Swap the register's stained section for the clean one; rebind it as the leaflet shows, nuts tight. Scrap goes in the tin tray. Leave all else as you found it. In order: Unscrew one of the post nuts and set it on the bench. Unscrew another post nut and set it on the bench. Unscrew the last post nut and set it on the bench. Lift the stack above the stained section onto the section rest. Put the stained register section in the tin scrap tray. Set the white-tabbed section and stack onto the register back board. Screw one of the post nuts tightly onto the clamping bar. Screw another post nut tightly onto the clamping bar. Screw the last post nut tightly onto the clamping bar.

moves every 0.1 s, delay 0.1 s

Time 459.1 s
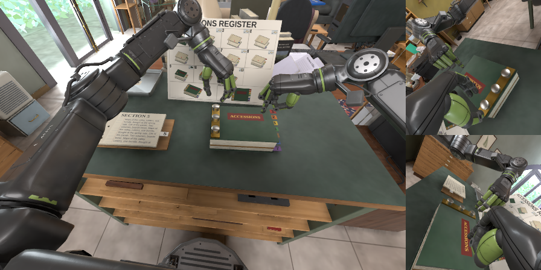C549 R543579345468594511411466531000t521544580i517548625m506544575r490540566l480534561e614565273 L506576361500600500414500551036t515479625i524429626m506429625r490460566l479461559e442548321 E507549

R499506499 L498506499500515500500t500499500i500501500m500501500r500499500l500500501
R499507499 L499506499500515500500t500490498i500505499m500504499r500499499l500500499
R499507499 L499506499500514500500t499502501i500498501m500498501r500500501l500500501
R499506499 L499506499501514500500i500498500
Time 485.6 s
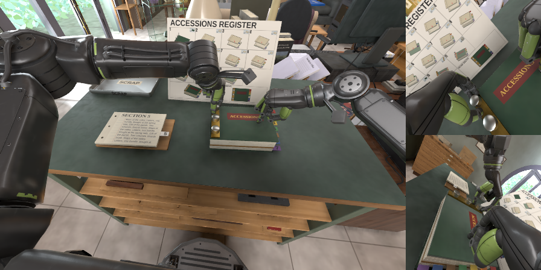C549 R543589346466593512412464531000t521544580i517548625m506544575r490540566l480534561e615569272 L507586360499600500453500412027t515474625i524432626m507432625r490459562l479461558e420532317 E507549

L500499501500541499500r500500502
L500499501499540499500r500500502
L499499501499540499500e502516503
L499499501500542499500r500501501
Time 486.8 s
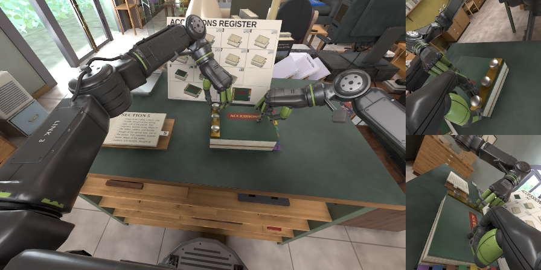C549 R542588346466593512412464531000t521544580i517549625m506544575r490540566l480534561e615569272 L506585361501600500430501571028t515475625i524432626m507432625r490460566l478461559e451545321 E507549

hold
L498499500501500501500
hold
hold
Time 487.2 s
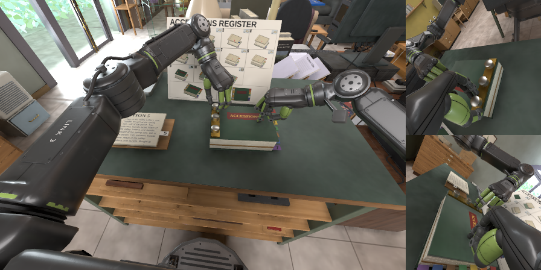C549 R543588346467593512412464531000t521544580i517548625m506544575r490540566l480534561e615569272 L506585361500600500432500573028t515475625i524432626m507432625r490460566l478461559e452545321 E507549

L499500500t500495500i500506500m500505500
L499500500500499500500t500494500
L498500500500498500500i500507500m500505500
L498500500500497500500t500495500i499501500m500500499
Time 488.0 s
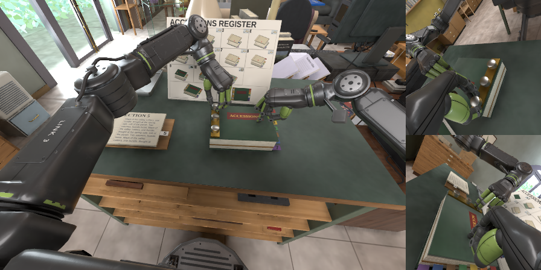C549 R542589346466593512412464531000t521544580i517549625m506544575r490540566l480534561e614569272 L506586361499600500420499560017t515469624i524437626m506436625r490460564l479461558e440546322 E507549

L498499499500453500500r500500497
L499499498500451499500m500508497l500500498e452487491
L499499498500452499500r500500497l500500498
L499500498500457499500e475475490
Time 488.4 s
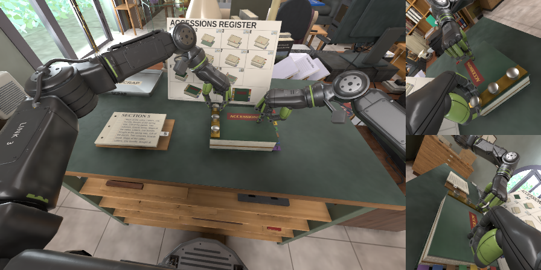C549 R543589346466593512412464531000t521544580i517549625m506544575r490540566l480534561e615569271 L506586361499600500400499496016t514468624i524438626m506437625r490460561l479460555e420541318 E507549

L500500499500460499500t503484495r500499497l500499498
L500500499500461500500
L499500499500460500500r500499498l500499498
L499500499500461500500
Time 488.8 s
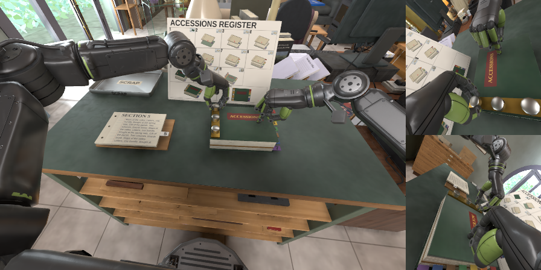C549 R543589346466593512412464531000t521544580i517549625m506544575r490540566l480534561e615569272 L507586361500600500420500440016t514468624i524438626m506437625r490459558l478459553e418530315 E507549

L499501499500459501500e515498504
L499500499500453501500r500499499l500499499e524508509
L499500499500447501500
L499500500500444501500
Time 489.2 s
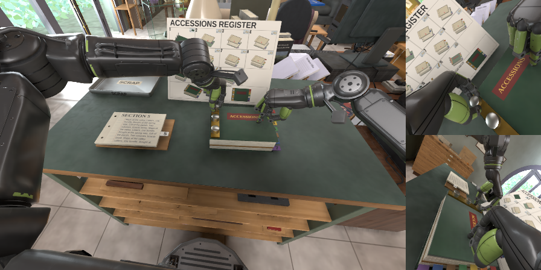C549 R543589346466593512412464531000t521544580i517549625m506544575r490540566l480534561e615569271 L507586360501600500474500403016t515468624i525437626m506437625r490458557l478458552e427529318 E507549

L499500500500444501500r499499499
L499500500500443501500e555495500
L499500500500444501500e555496496
L499499500500445501500
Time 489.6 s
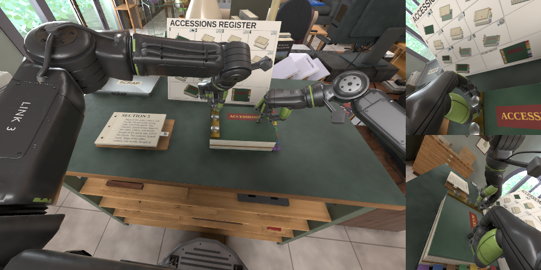C549 R542589346466593512412464531000t521544580i517549625m506544575r490540566l480534561e614569272 L507586361500600500554500416016t516468624i525438626m506437625r490458556l478458551e450527318 E507549

L499499500500455500500
L498500499500477500500
hold
Lt500484494r500499500
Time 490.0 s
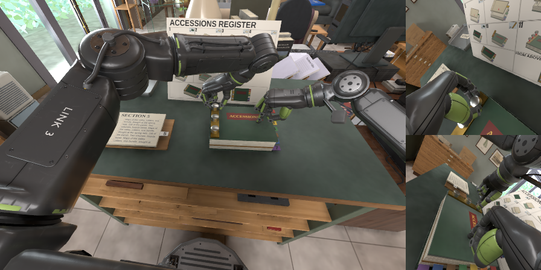C549 R542589346466593512412464531000t521544580i517549625m506544575r490540566l480534561e614569272 L507585361500600501589500455016t516468624i524438626m506438625r490458556l478458551e460530317 E507549

hold
L499499499500500500500
hold
hold
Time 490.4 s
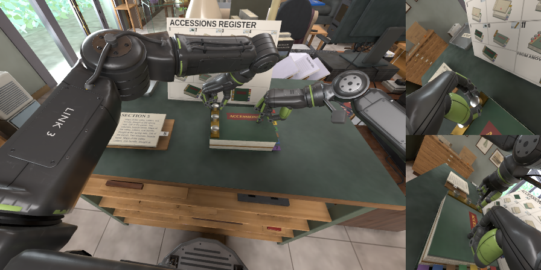C549 R542589346466593512412464531000t521544580i517549625m506544575r490540566l480534561e614569271 L507585361500600501589501455016t516469624i524438625m506438625r490457556l478458551e460530317 E507549

Lt499483495
Lt499489497i498507498m500504498
Lt500497500i500502500m500501500
L499500499499504500500t500501500i500498500m500498500e497505502
L499500499499511500500t500503500i500496500m500496500e491503503
L499500499500521499500t500504500m500496500
L499499500500537499500t500503500
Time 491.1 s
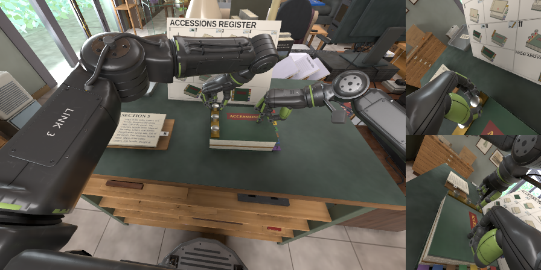C549 R542589346466593512412464531000t521544580i517549625m506544575r490540566l480534561e614569272 L507586360499600500584500446022t516472624i525434626m506435625r490457556l478458551e456531318 E507549

L499499500500550500500t500501500i500498500r500501502l500501501
L499499499500555500500t499501500m500499500r500500504l501503503
L499499499500556499500i499499500r500501504l500501503
L499499499500557499500r500503504l501501505e447506497
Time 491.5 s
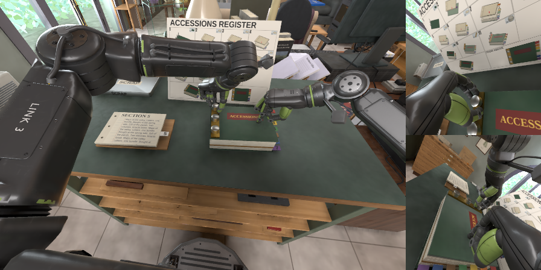C549 R542589346466593512412464531000t521544580i517549625m506544575r490540566l480534561e615569272 L507586360499600500527500404026t516474624i524432626m506433625r490457559l478460553e436530319 E507549

L499499499500555499500m500499500r500502504l501501504
L499499500500551499500r500501505l501501504
L498500500499548499500e470514495
L499499501500545499500l500500502
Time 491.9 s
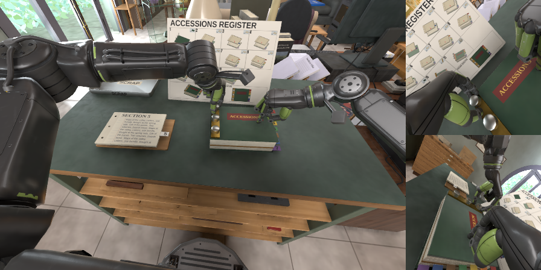C549 R543589346466593512412464531000t521544580i517549625m506544575r490540566l480534561e615569272 L507586360499600500450500414027t515474624i524432626m506432625r490460564l479461558e419535317 E507549

L499499501500543499500r500500501l500500501
L499499501500542499500
L499499501500542499500e506516504
L499499501500543500500
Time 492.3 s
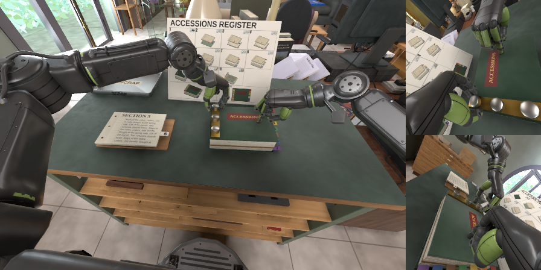C549 R543589346467593512412464531000t521544580i517549625m506544575r490540566l480534561e615569272 L506586360500600500408500461028t515474624i524432626m506432625r490460566l478461560e418542318 E507549

L500499501500546500500
L500500501500549500500
L500499502500549499500e549504508
L500499501500545500500
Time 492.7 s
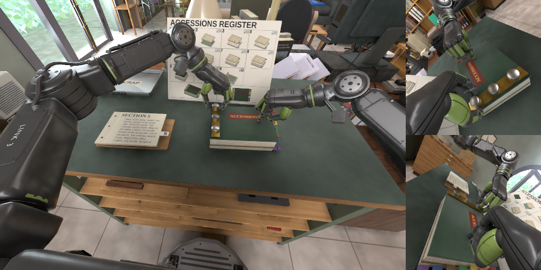C549 R543589346467593512412464531000t521544580i517548625m506544575r490540566l480534561e615569271 L506585361500600500404500529028t515474624i524432626m506432625r490460566l479461560e433547321 E507549

L499499501501540501500
L499499501501530501500
L499499500500516500500
hold
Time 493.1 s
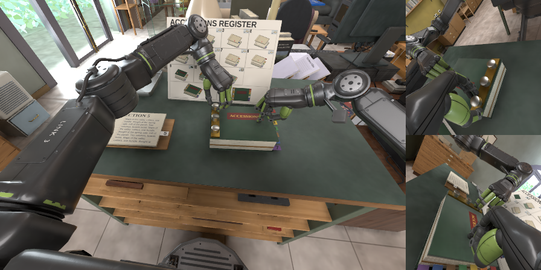C549 R542588346466593512412464531000t521544580i517549625m506544575r490540566l480534561e615569272 L506585361501600500429500571028t515474624i524432626m506432625r490460566l479461560e450546321 E507549

L498500500501500501500
hold
hold
L499499500t500495500i500506500m500505500
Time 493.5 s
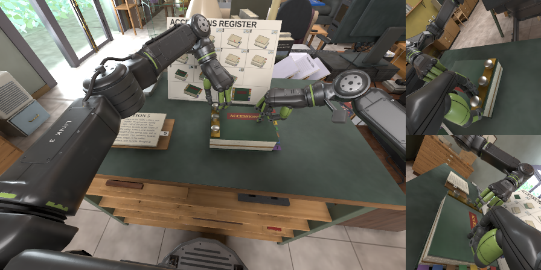C549 R542588346466593512412464531000t521544580i517549625m506544575r490540566l480534561e615569272 L506585361500600500432500573028t515474624i524432626m506432625r490460566l479461560e452545321 E507549

L499499500500499500500
L498499500i500507500m500505500
L498500500500497500500t499496500i500501499m500499500
L498500500500492500500t500497499i500504499m500502499
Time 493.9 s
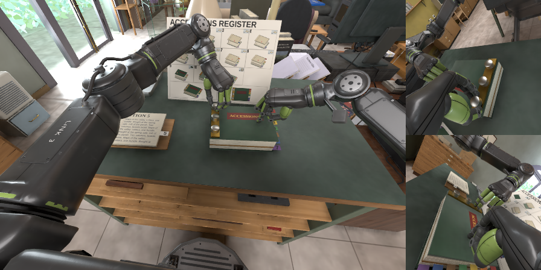C549 R542588346466593512412464531000t521544580i517549625m506544575r490540566l480534561e615569272 L506585361500600500431500573020t515470624i524436626m506435626r490460566l479461560e450545321 E507549

L498500500500485500500t501491497i499507497m500506497r500500498l500500498
L499499500500471500500t502486495i498510497m500510496r500500497l501500497e457502501
L499499499500458500500t502484495i498511497m500511496
L498499499500452499500r500500497l501499497
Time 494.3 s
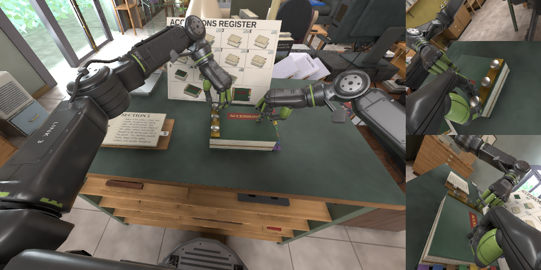C549 R542589346466593512412464531000t521544580i517549625m506544575r490540566l480534561e614569271 L506586361499600500411499546017t516468624i524438625m506435625r490460563l479461557e433547321 E507549

L499499499500451499500r500500497e452487490
L499499499500453499500m499509497l500500498
L499499499500456499500i498509497r500499497l500500498
L499500499500458500500e486474492
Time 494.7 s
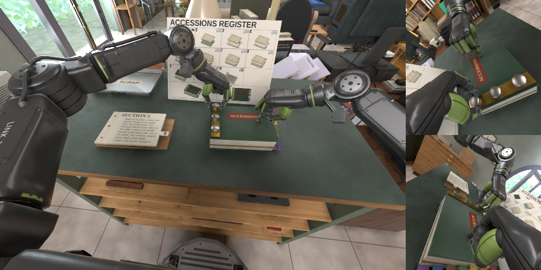C549 R543588346466593512412464531000t521544580i517549625m506544575r490540566l480534561e615569272 L506585361500600500402500478016t515468624i524439626m506436625r490460560l479460555e418540318 E507549

L499500499500459500500r500499497l500499498
L498500499500459500500
L498500499500460501500e510486500
L498500500500455501500r500499499l500499498e518495504
